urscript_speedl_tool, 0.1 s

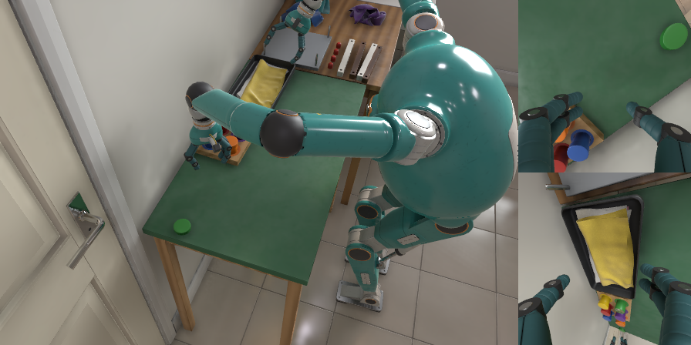R 88 872 1325, -48 86 -17, 82 38 -43, 100, tips 0 -59 146, 12 58 147, -12 57 147. L -133 908 819, 1 100 -1, -90 1 -43, 61, tips 0 39 145, 12 -39 147, -12 -39 147. Base. Camera 1009, 1 76 65, 100 -1 0

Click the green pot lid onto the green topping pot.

speedl(in_tool([0.000, 0.000, 0.000, 0.00, 0.00, 0.00]), a=5) # right
rq_move(53) # right
set_thumb([0.000, 0.000, 0.000]) # right
set_index([0.000, 0.000, 0.000]) # right
set_middle([0.000, 0.000, 0.000]) # right
speedl(in_tool([0.117, 0.131, 0.004, 0.00, 0.00, 0.00]), a=5) # left
rq_move(130) # left
set_thumb([0.000, 0.000, 0.000]) # left
set_index([0.000, 0.000, 0.000]) # left
set_middle([0.000, 0.000, 0.000]) # left
set_base([0.000, 0.000, 0.00])
